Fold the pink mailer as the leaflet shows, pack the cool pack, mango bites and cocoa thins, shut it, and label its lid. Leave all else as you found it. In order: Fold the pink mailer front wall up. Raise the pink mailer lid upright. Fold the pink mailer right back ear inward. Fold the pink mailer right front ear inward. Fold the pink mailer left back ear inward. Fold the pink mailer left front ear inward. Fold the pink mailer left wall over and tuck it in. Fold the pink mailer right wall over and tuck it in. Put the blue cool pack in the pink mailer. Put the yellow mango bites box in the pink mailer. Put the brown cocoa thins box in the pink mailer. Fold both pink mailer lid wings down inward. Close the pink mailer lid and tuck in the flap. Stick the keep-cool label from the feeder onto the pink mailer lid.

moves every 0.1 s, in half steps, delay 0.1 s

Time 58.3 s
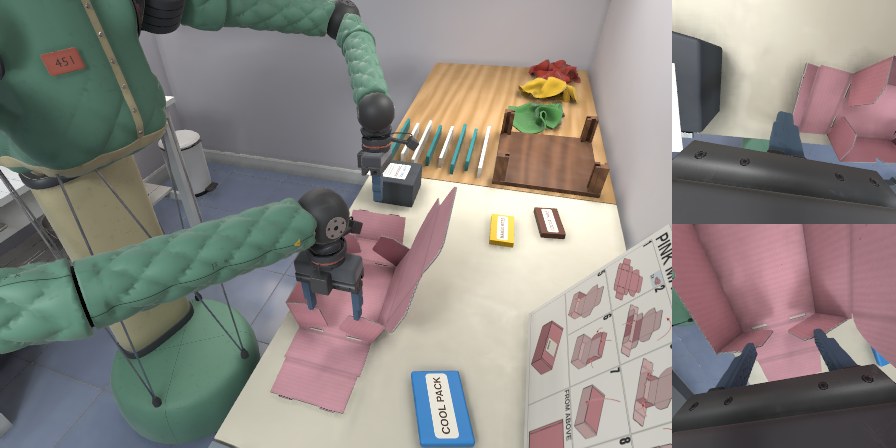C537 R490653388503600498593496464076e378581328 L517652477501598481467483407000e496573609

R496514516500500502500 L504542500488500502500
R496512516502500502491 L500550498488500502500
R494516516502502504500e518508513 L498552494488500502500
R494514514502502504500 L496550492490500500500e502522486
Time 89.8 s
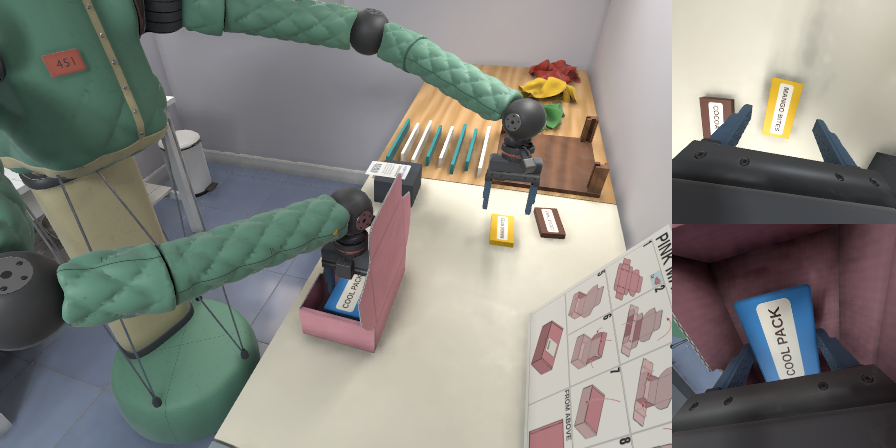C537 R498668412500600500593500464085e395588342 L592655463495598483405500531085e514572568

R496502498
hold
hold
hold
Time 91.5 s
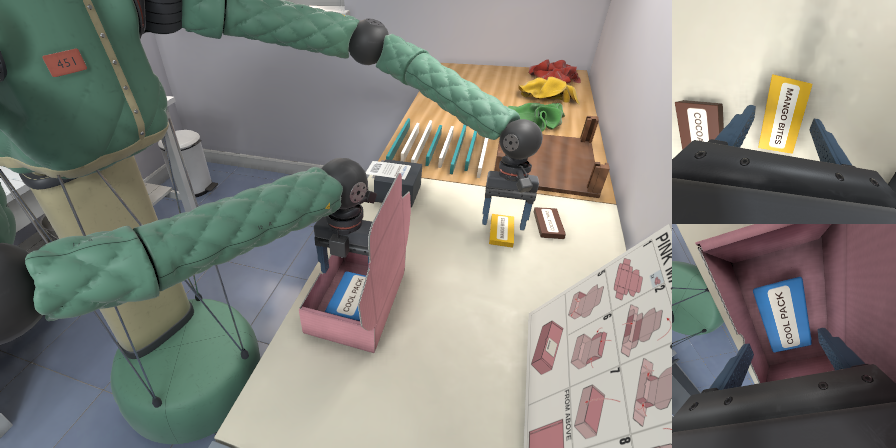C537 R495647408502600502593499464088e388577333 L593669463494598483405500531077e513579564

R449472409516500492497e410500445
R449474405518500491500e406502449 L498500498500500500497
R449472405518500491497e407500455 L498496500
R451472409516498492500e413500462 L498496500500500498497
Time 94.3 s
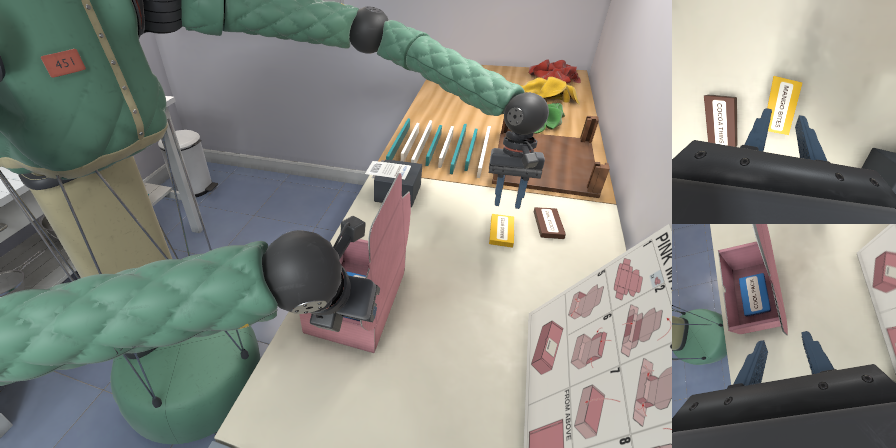C537 R499624363525584549593494464046e359578318 L593652463495598483405500531035e515571568

R496498500500500500497 L496496500
R498498500 L496496500500500500497
R498498500500500500497
L498496500500500500497
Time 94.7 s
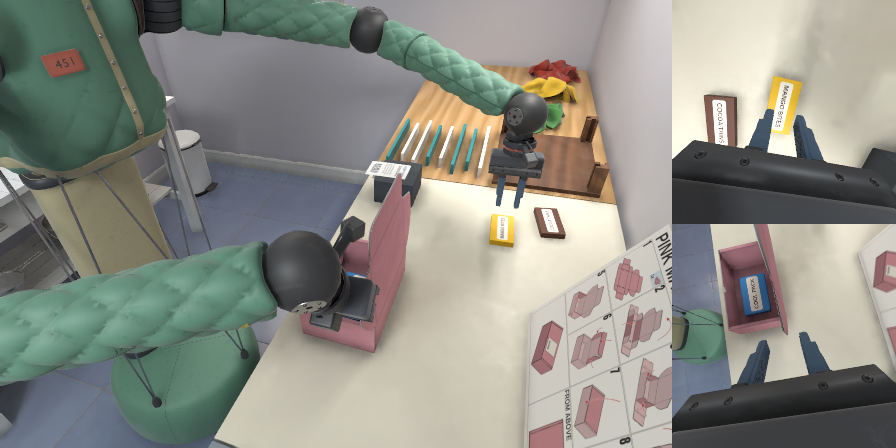C537 R499624363524584549593494464040e359578318 L593652463494598483405500531029e515571568

hold
L498494498500500500497
hold
L496496500500500500497
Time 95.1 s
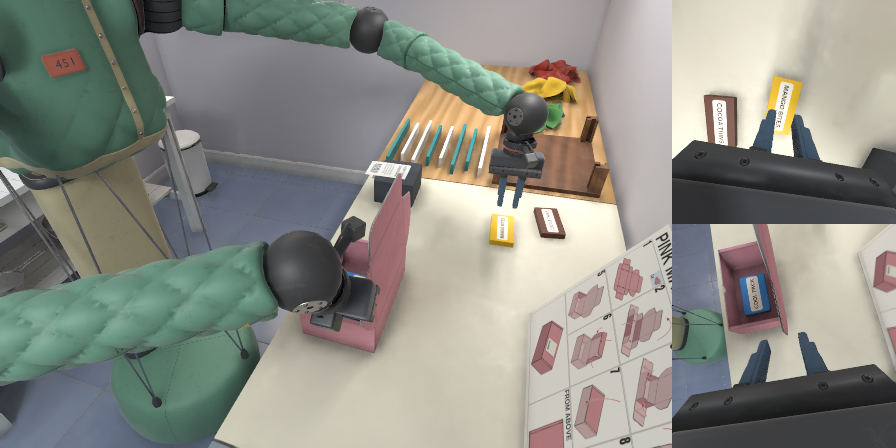C537 R499624363524584549593494464040e359578318 L593652463494598483405500531023e515571568

hold
L498496500500500498497
L498494500
L498494500500500500497
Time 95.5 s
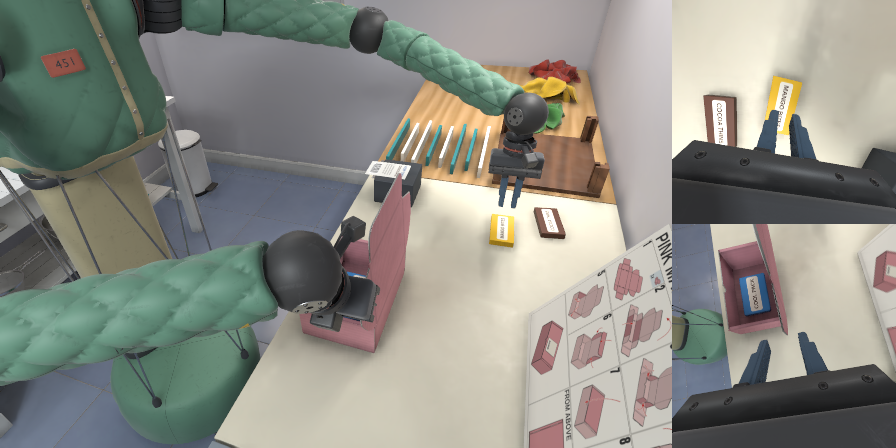C537 R499624363524584549593494464040e359578318 L593652463494598483405500531017e515571568

L496496500
L496496498500500500497
hold
L498496500500500500497
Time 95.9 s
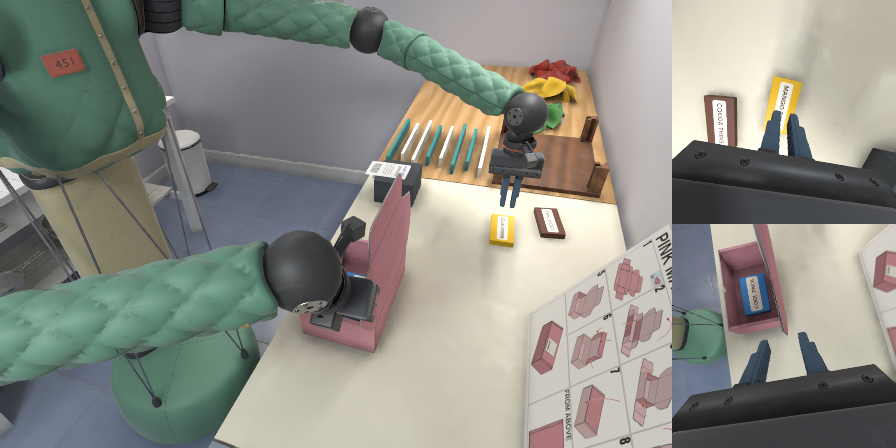C537 R499624363524584549593494464040e359578318 L593652463494598483405500531011e515571568

hold
L496496500500500500540
L496494500500500498540
L498494500500500498540
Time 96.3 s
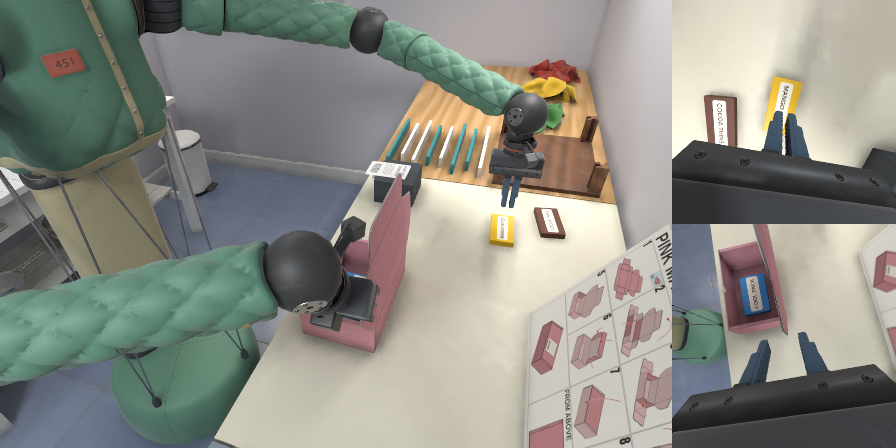C537 R499624363524584549593494464040e359578318 L593652463494598483405500531020e514571568

L498496500500500500540
L496496500500500500528
L496496500
L498500500
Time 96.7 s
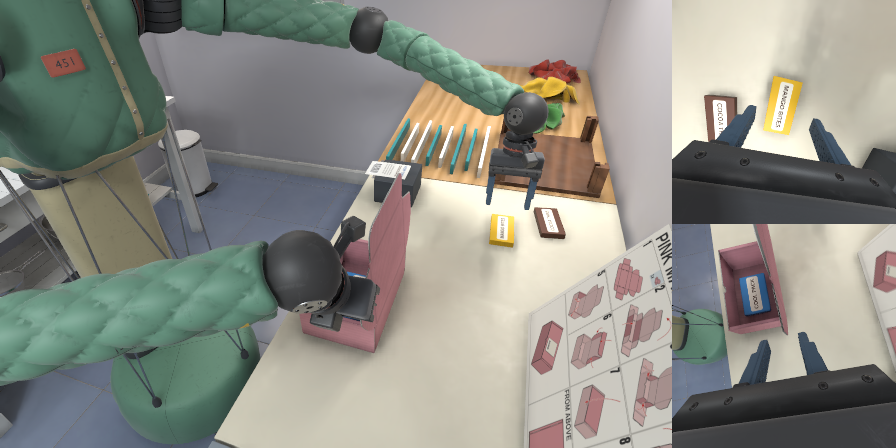C537 R499624363524584549593494464040e359578318 L593652463494598483405500531075e514571568

L498516498
L496536498
L496552500e501526462
L498558502
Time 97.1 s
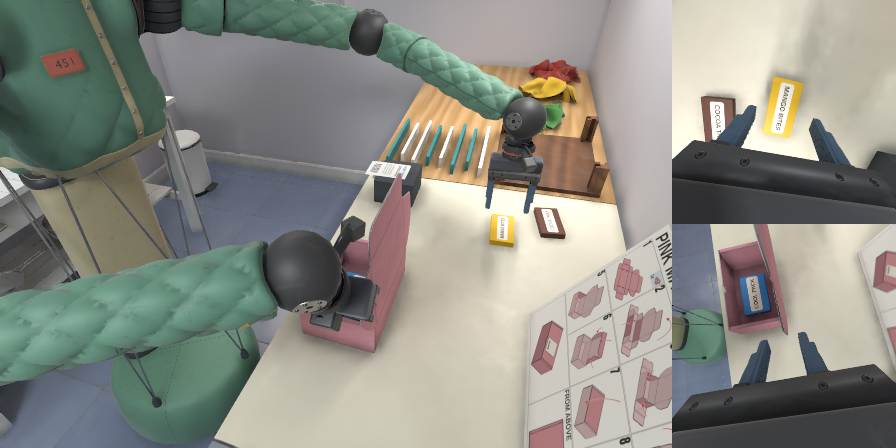C537 R499624363524584549593494464040e359578318 L593657463495598483405500531075e514574567

L498552500
L496546500
L496532498
L496520500
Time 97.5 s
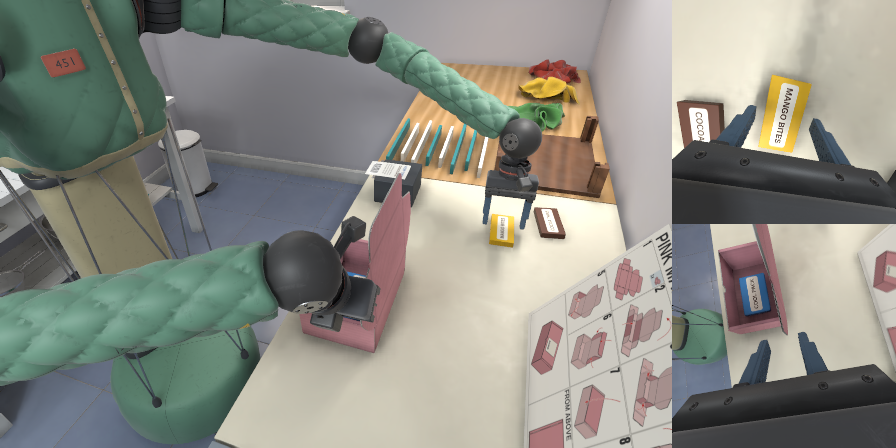C537 R499624363524584549593494464040e359578318 L593668463494598483405500532075e514578564

L498508500
hold
hold
L496494500500500500497
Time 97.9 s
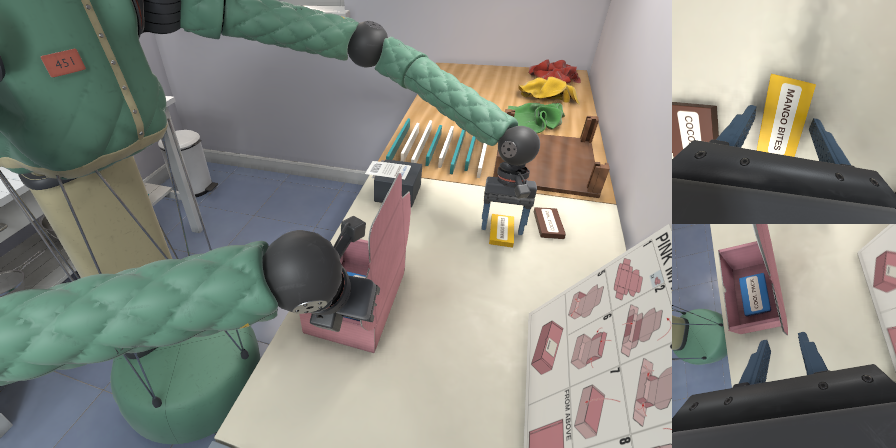C537 R499624363524584549593494464040e359578318 L593671463495598483405500531075e513579564

hold
hold
L498496500500500500497
hold
L496496498500500500497
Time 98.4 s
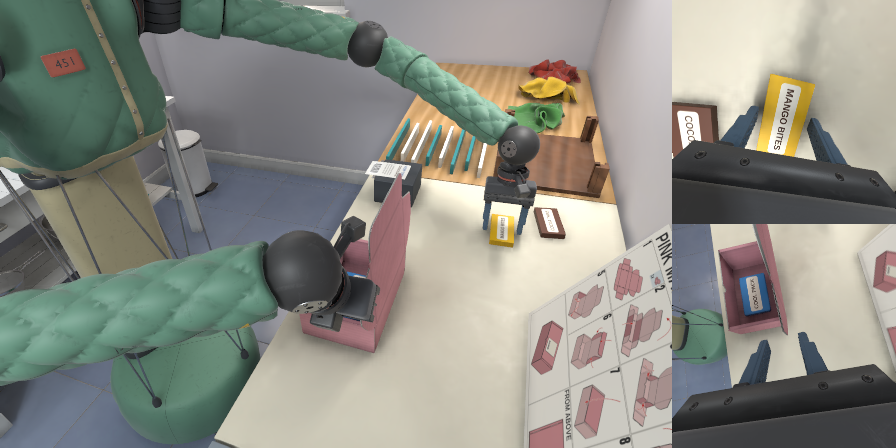C537 R499624363524584549593494464040e359578318 L593671463494598483405500531069e513579564

hold
L496496500500500500497
hold
L498496500500500500497
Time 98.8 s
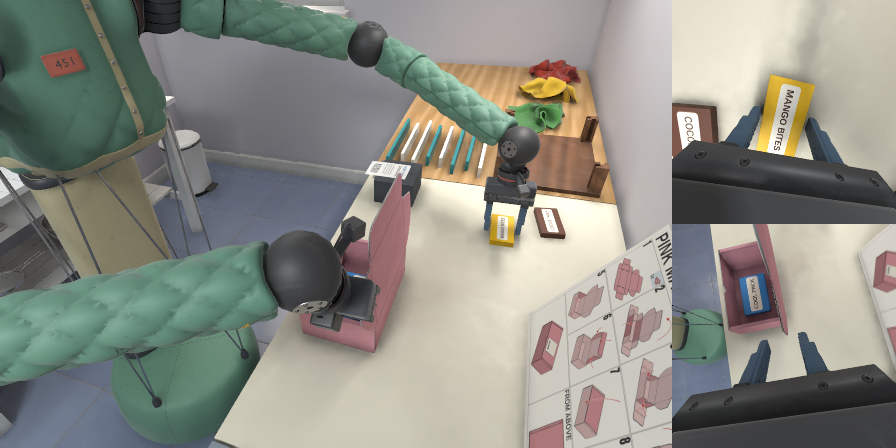C537 R499624363524584549593494464040e359578318 L593671463494598483405500531063e513579564

hold
L498494500500500498497
hold
L496496500500500500497
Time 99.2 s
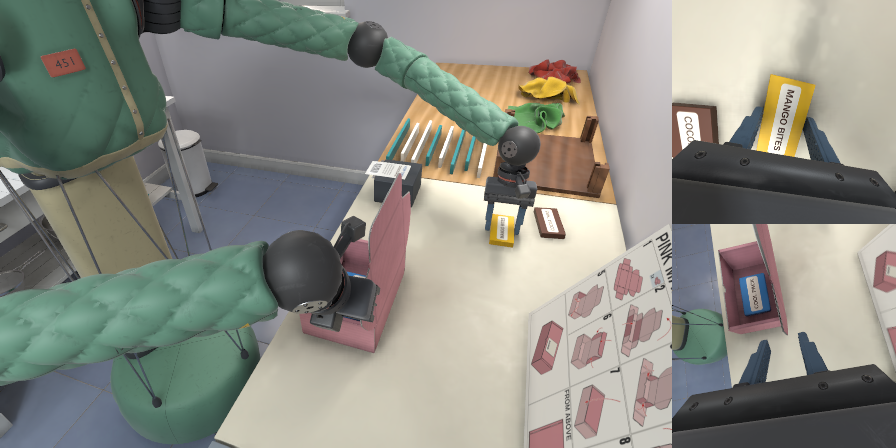C537 R499624363524584549593494464040e359578318 L593671463494598483405500531057e513579564

hold
L498496500500500500497
L498496500
hold
L496496500500500500497
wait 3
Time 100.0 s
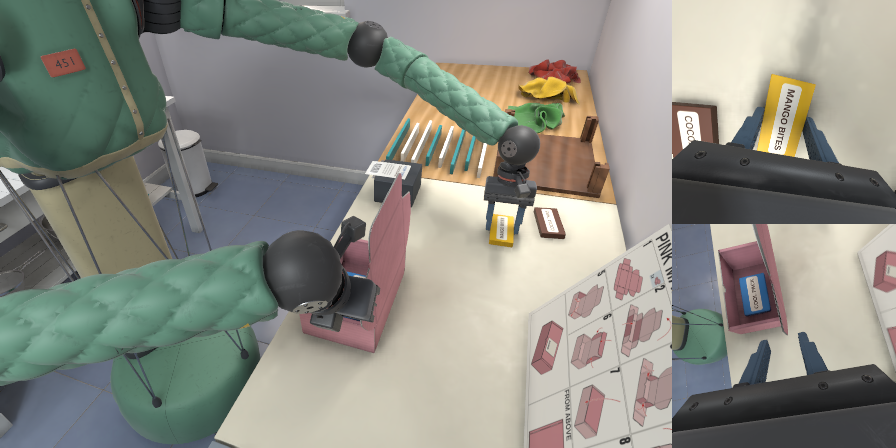C537 R499624363524584549593494464040e359578318 L593671463494598483405500531054e513579564

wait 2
L498494500
L498486500
L498474500
L498458500
L498444500
L498432500e510478488
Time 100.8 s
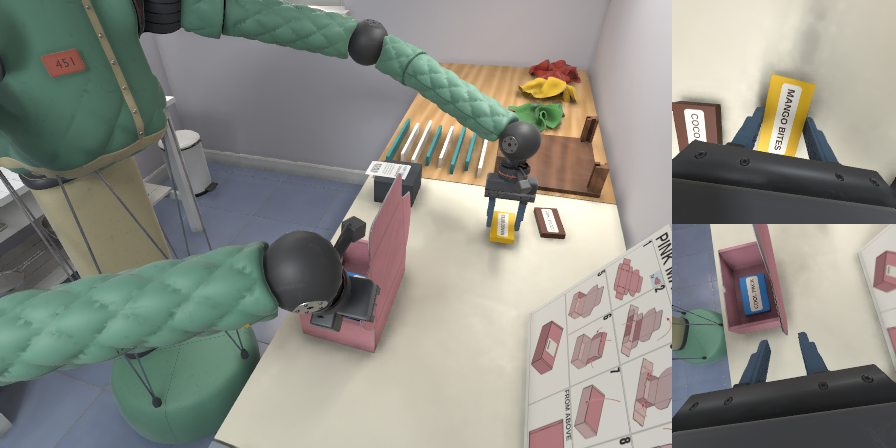C537 R499624363524584549593494464040e359578318 L593667463494598483405500531054e513578565

L496434500e510476488
L498442500
L496456500
L498474500
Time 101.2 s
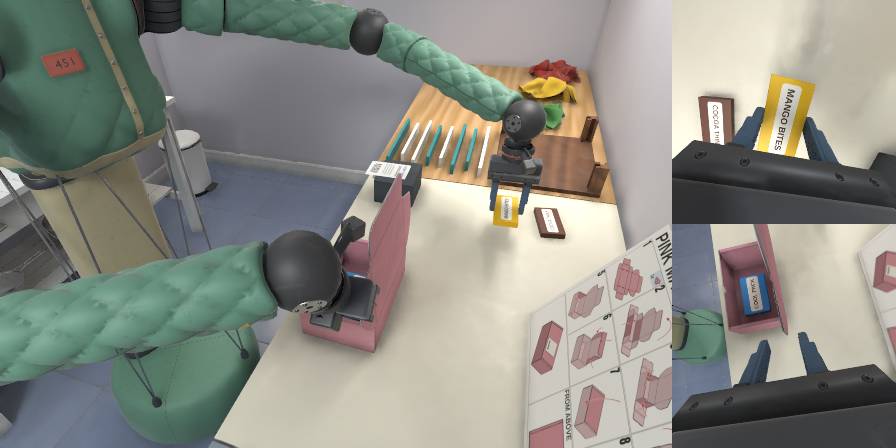C537 R499624363524584549593494464040e359578318 L593655463494598483405500531054e515572568

hold
hold
hold
hold
hold
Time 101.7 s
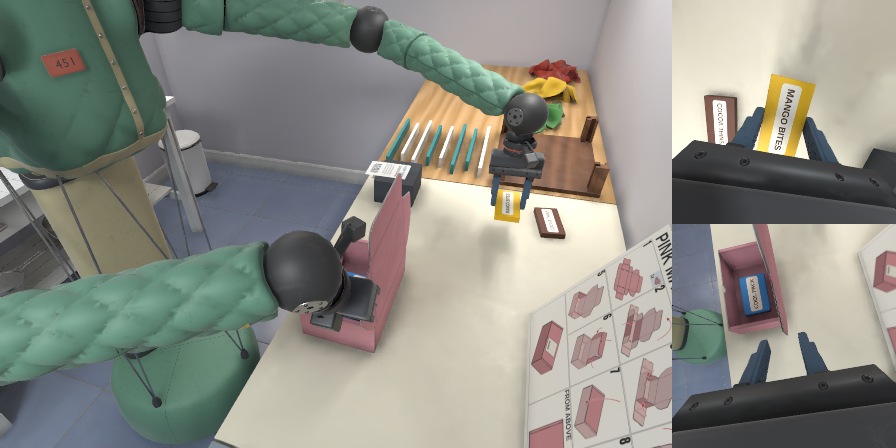C537 R499624363524584549593494464040e359578318 L593652463494598483405500531054e515571568

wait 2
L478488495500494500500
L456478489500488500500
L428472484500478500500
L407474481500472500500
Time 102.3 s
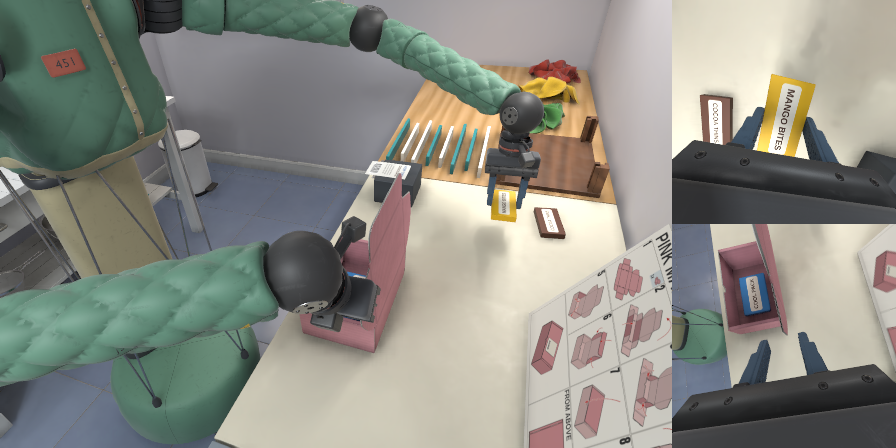C537 R499624363524584549593494464040e359578318 L587650462495598483403500526054e514570573

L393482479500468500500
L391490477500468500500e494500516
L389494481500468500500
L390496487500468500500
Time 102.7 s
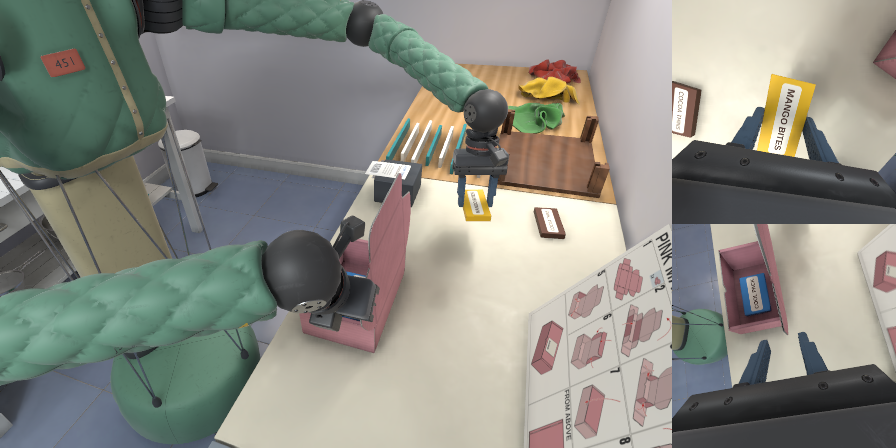C537 R499624363524584549593494464040e359578318 L569647458499598482400500506054e512569580

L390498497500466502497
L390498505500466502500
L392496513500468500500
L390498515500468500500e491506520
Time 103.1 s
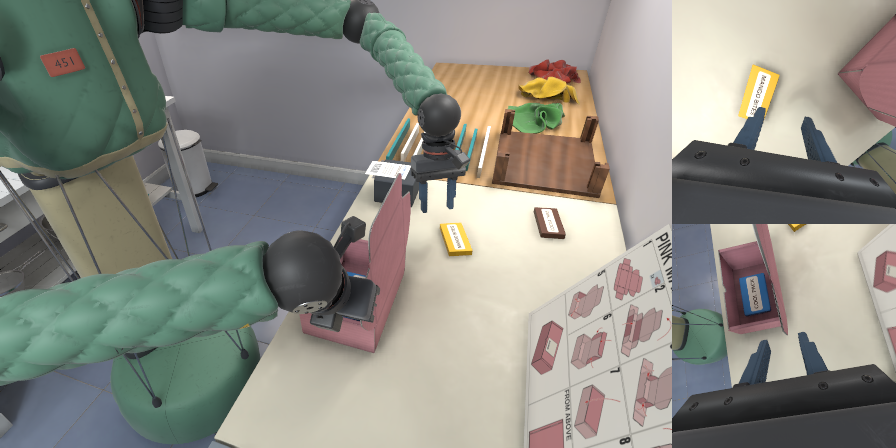C537 R499624363524584549593494464040e359578318 L547647457503598483402500482051e509569587

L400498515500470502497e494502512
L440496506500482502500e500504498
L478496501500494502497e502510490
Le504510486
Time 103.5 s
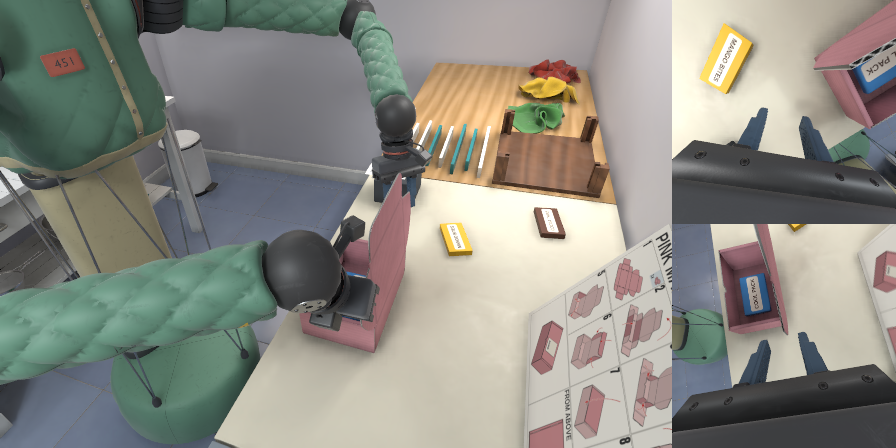C537 R499624363524584549593494464040e359578318 L528647460507598484407500463042e507569592

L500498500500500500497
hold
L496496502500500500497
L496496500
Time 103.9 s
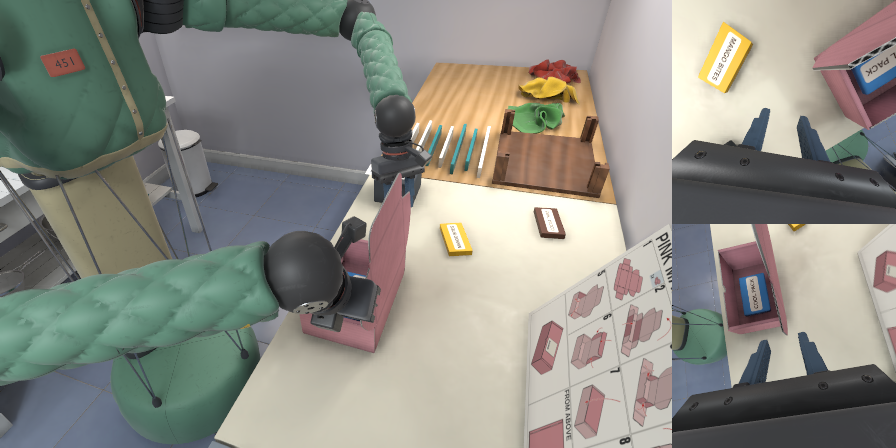C537 R499624363524584549593494464040e359578318 L528647460506598483407500463039e507569592

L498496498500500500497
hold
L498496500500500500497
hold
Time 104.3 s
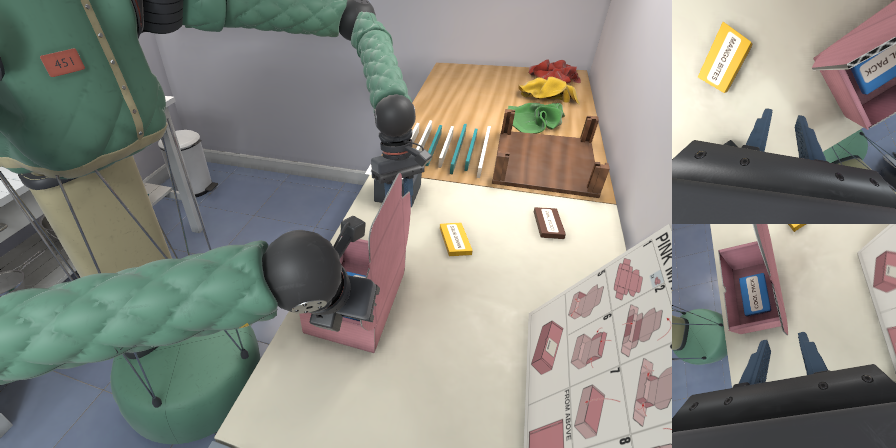C537 R499624363524584549593494464040e359578318 L528647460506598483407500463033e507569592

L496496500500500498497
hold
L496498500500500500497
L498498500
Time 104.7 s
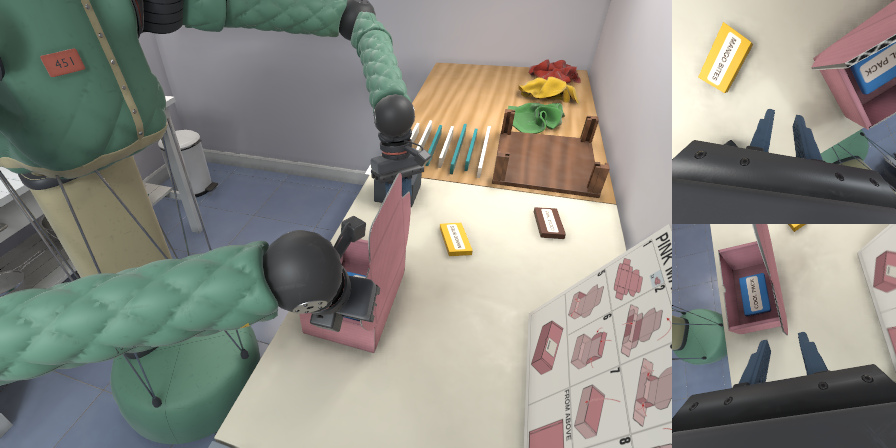C537 R499624363524584549593494464040e359578318 L528647460507598483407500463024e507569592

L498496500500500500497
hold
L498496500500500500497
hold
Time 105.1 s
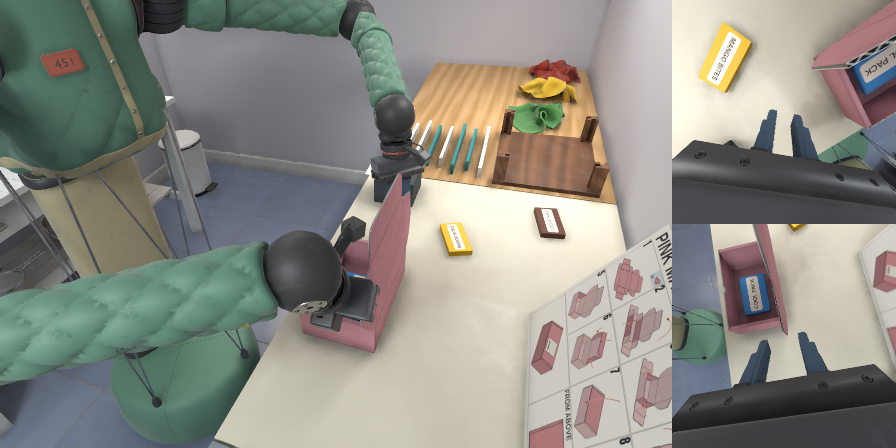C537 R499624363524584549593494464040e359578318 L528647460506598483407500463021e507569592

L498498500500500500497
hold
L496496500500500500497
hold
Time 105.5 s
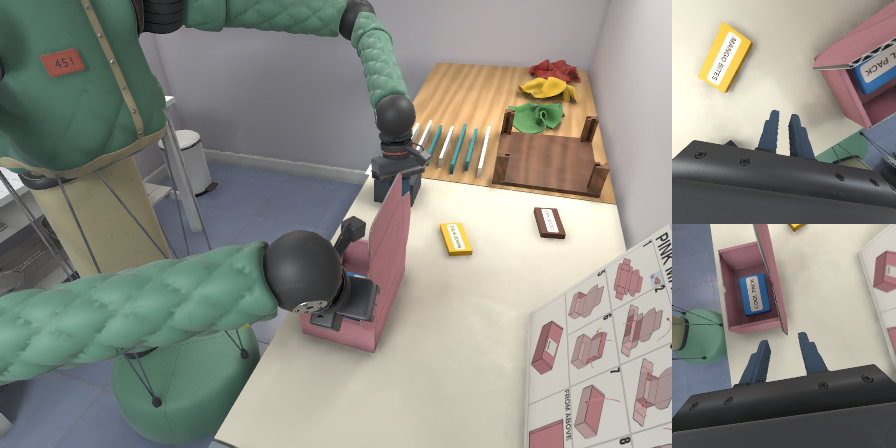C537 R499624363524584549593494464040e359578318 L528647460506598483407499463015e507569592

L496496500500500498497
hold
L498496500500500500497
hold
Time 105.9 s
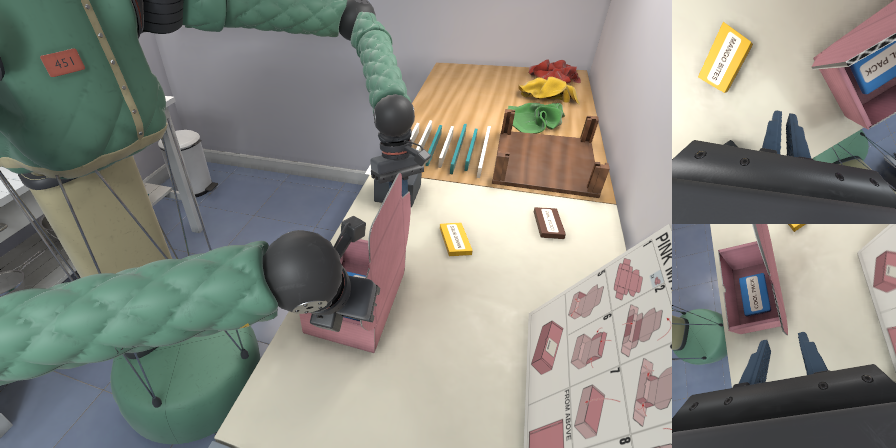C537 R499624363524584549593494464040e359578318 L528647460507598483407500463008e507569593

L502498498500502500536
L522502497500508500500
L546508495500516500540
L578514492502524500536
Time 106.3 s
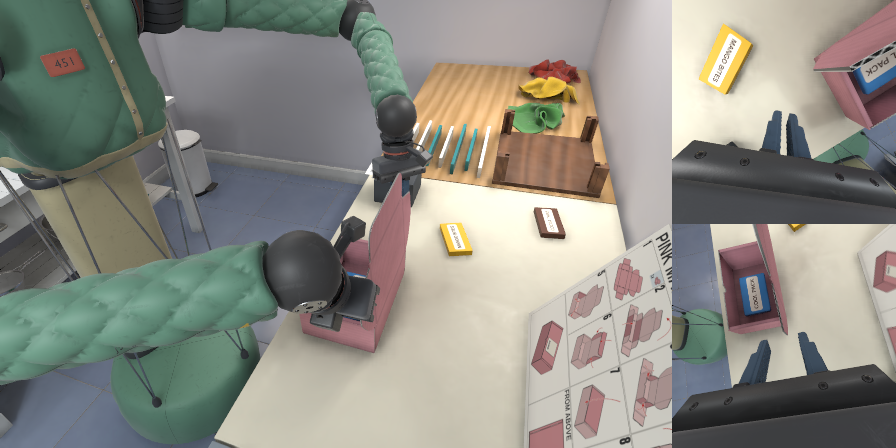C537 R499624363524584549593494464040e359578318 L530648460506598483406500465019e507570592

L596518489502530498535
L608520487500534498500
L602520489500534500509e518512441
L582514492500528500500e518508443
